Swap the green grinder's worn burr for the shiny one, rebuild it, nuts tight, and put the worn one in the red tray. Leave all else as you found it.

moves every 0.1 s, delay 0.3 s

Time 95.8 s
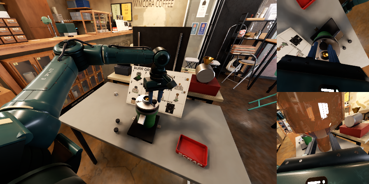C535 R627566310439500579579500561042e632546199 L520581344500600500401500485034e446524333 E529535

L500500500500549500481
L500501500500525500500
L500500500500497500500
L499499500500471500500e499495499
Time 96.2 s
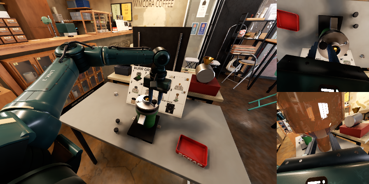C535 R627566310439500579579500561042e632546199 L520580344500600500421500561034e446526334 E529535

L499499500500454500500
L500499500500448500500e500493498
L500499500500447500500
L500499500500446500500
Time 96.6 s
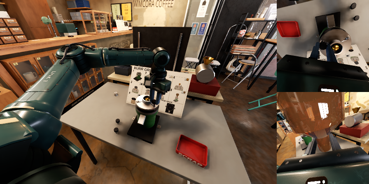C535 R627566310439500579579500561042e631546199 L520581344500600500423500563024e446527334 E529535

L500499500501446500500e501492498
L501499500501447500500
L501499500500447500500e501492498
L501499500500446500500
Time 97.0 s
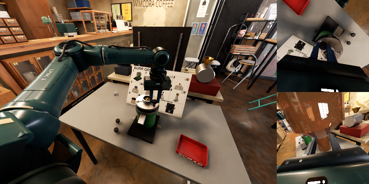C535 R627566310439500579579500561042e632546199 L520580344500600500401500488024e446524333 E529535

L502500500500446500500
L502500500500447500500e502493498
L502500500500447499500
L502500501501446499500e502491497
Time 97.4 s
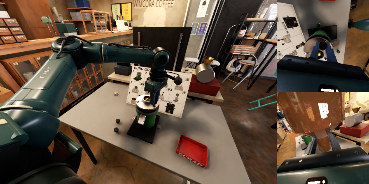C535 R627566310439500579579500561042e632546199 L520581344500600500441500419024e446521333 E529535

L502500501501446499500
L502500501501447499500e502491497
L502500502501447500500
L502500502501446500500
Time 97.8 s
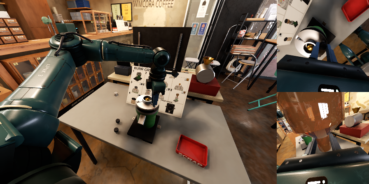C535 R627566310439500579579500561042e632546199 L520581343499600500518500402024e447518332 E529535

L502500502501446500500e503490496
L502500502501447500500
L501500503501447500500
L501500503501446501500e504488495
